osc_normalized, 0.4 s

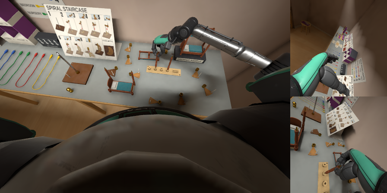R 494 -148 157, 2 1 -100, 75 66 2, 4, tips 16 40 123, 21 59 124, 4 58 124, -10 40 66, -21 39 59. L 410 406 686, 89 0 -46, 13 -95 27, 96, tips 15 12 123, 21 -106 124, 4 -106 125, -13 -107 122, -28 -104 102. Base. Head -8 68. Camera 59 -8 603, 37 -5 -93, -14 -99 0

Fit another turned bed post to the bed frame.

[-0.325, 0.349, 0.099, 0.000, 0.001, 0.402, 1.00, 0.000, 0.000, 0.000, 0.000, 0.000, 0.000, 0.000, 0.000, 0.000, 0.000, 0.000, 0.000, 0.000, 0.000, 0.000, 0.000, 0.000, 0.000, 0.000, 0.000, 0.000, -1.00, 0.000, 0.000, 0.000, 0.000, 0.000, 0.000, 0.000, 0.000, 0.000, 0.000, 0.000, 0.000, 0.000, 0.000, 0.000, 0.000, 0.000, 0.000, 0.000, 0.000]
